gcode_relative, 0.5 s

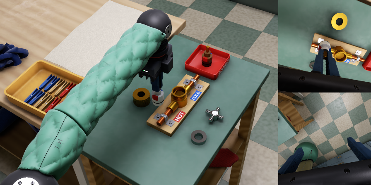R 674 -586 295, 0 0 -100, 0 -100 0, 110. L 741 38 142, -1 1 -100, 39 -92 -1, 8. Base. Camera 125 490 943, 58 -36 -73, -60 -80 -8

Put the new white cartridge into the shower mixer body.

T1 G91 G1 X-0.1 Y-0.1 Z0.0
T2 G91 G1 X-4.4 Y-67.0 Z6.9 A-0.1 B-0.1 C-4.6 S0.0
M100 (base) 0.0 0.1 0.0
